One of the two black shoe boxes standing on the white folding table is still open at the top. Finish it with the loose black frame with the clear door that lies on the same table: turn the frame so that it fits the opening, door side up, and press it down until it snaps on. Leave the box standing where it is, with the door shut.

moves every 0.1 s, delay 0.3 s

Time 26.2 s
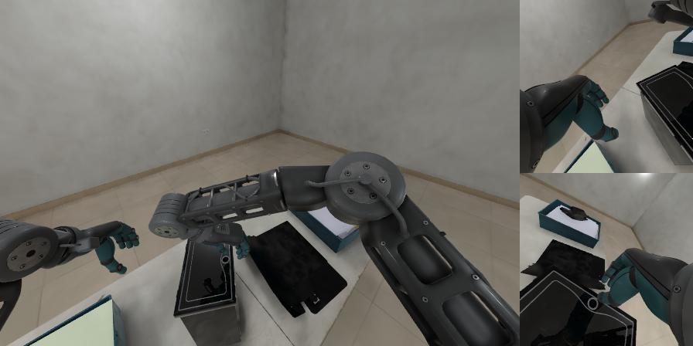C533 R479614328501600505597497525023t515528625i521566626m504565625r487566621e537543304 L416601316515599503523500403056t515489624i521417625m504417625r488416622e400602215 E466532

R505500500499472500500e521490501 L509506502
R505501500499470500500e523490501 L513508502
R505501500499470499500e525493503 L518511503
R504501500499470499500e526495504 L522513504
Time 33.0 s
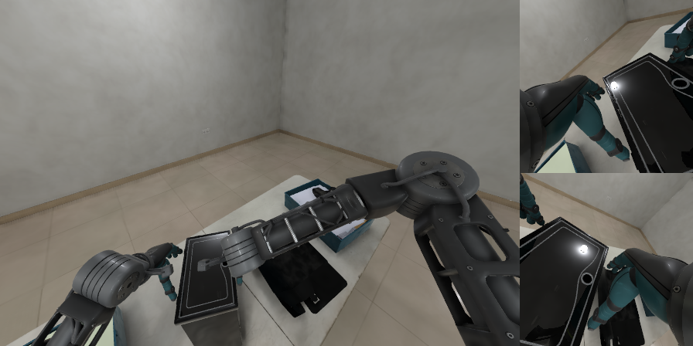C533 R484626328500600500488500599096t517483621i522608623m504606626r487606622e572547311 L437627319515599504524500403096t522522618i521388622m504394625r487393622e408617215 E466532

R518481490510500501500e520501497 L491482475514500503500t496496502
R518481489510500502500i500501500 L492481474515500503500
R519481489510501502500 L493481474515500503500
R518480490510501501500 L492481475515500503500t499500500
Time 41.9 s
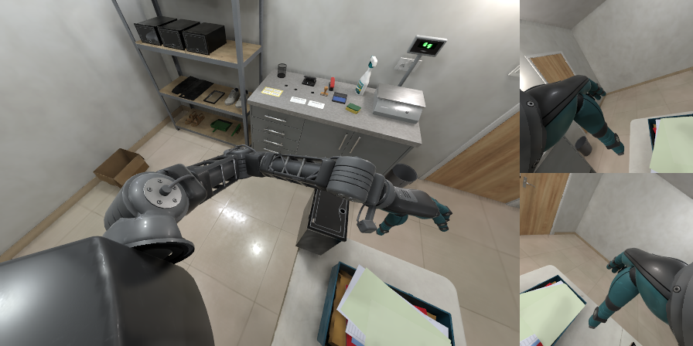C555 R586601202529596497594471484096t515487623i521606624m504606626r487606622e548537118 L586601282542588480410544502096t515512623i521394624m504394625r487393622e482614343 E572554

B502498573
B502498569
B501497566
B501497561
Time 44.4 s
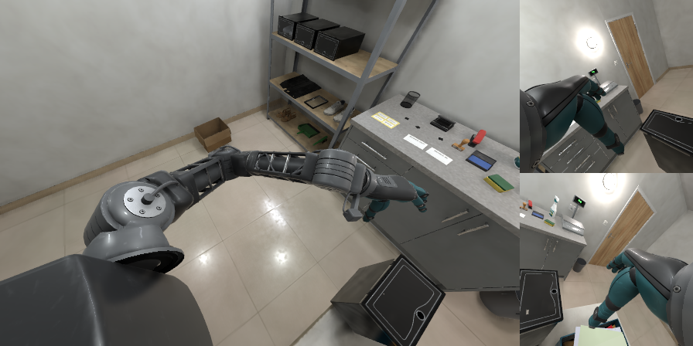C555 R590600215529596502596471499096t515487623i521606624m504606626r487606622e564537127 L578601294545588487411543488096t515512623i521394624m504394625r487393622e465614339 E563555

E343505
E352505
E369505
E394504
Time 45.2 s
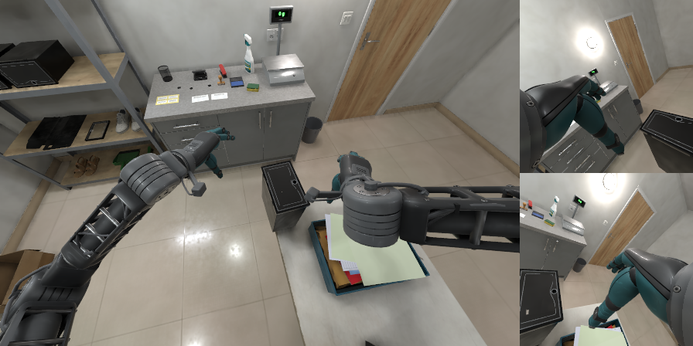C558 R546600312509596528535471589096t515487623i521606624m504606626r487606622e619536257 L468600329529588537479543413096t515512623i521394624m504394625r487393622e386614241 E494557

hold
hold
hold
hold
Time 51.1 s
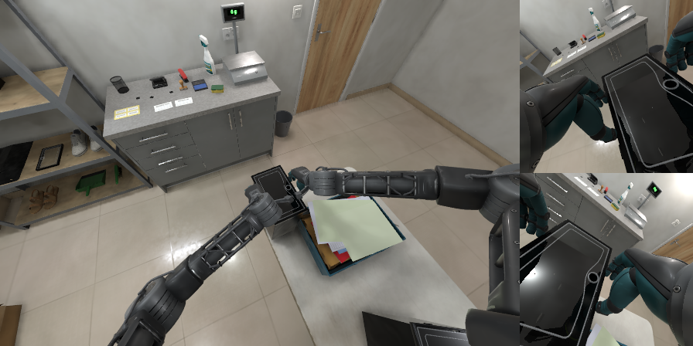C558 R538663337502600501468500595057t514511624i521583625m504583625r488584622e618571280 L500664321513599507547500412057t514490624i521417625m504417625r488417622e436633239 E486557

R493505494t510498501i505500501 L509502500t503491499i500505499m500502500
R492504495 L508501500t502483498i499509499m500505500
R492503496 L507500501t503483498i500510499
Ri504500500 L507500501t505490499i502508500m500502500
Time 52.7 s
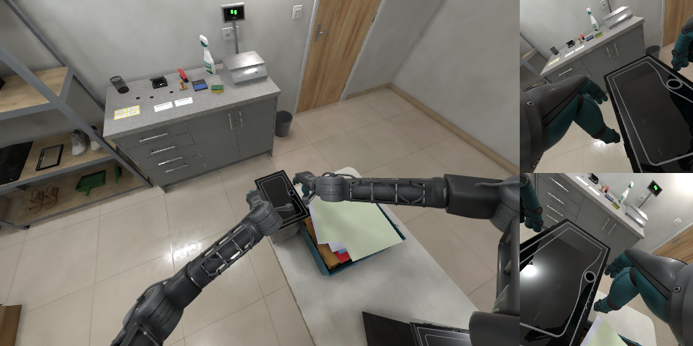C558 R543666335501600500467500594074t515505626i520594627m504595626r487596623e622573276 L500666317514599507545500411081t515500625i520405626m504403626r487404623e434636235 E486557

R514464498510500504500 L493465489510500505500e487495501
R513462496511500505500 L495462488511500505500e488495504
R512460495512500505500 L494460488512500505500e490495504
R512460495513500505500 L495459488512500505500e492494505
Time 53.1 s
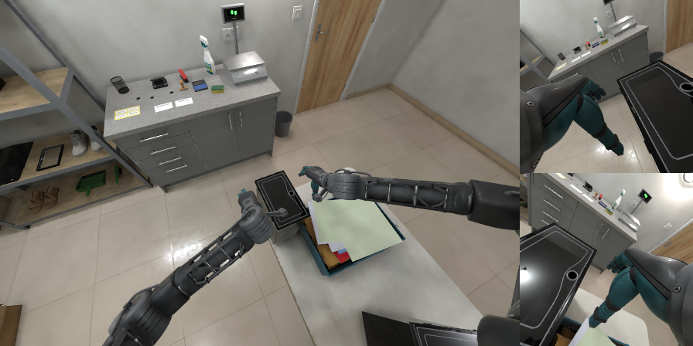C558 R550658337497600508467492594096t515488623i521605624m504606626r487607622e630571268 L494658314511598515545508411096t515512623i521394624m504394625r487394622e427636232 E486557

R511463495512500505500 L496463488511500505500
R507477497507500503500 L498477493507500504500
hold
hold
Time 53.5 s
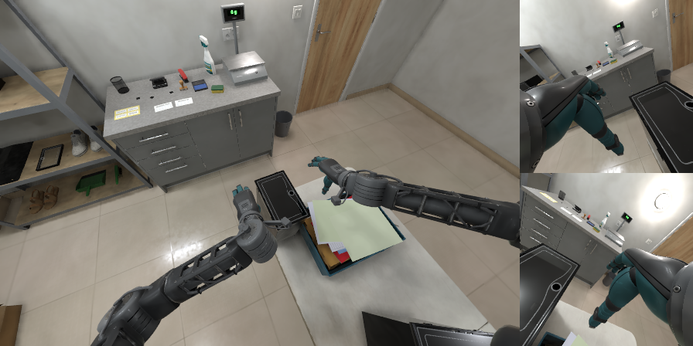C558 R555640336490596526469472591096t515488623i521606624m504606626r487607622e639572252 L491640309504594532544527414096t515512623i521394624m504394625r487394622e422633234 E486557

hold
hold
L500500500
hold
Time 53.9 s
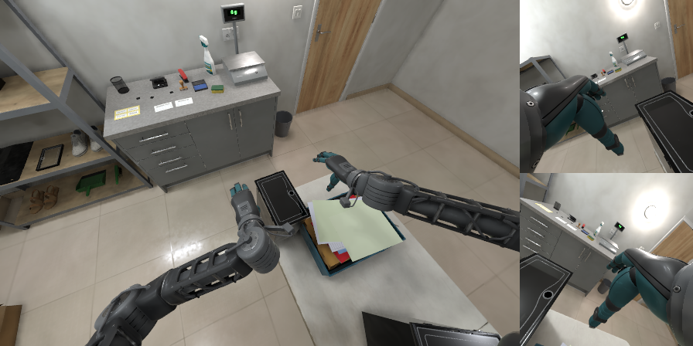C558 R557634335488594532469466589096t515488623i521606624m504606626r487607622e642572246 L491635307501592538543534416096t515512623i521394624m504394625r487394622e422632235 E486557

hold
hold
hold
hold
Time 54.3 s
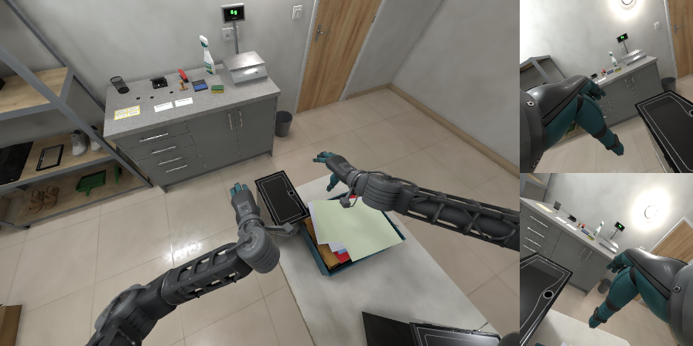C558 R557634335488594532469466589096t515488623i521606624m504606626r487607622e642572247 L491635307501592538543534416096t515512623i521394624m504394625r487394622e422632235 E486557

hold
hold
hold
hold
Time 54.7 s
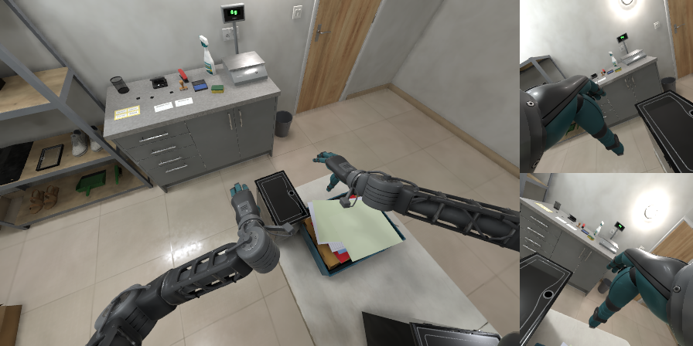C558 R557634335488594532469466589096t515488623i521606624m504606626r487607622e642572247 L491635307501592538543534416096t515512623i521394624m504394625r487394622e422632235 E486557

done
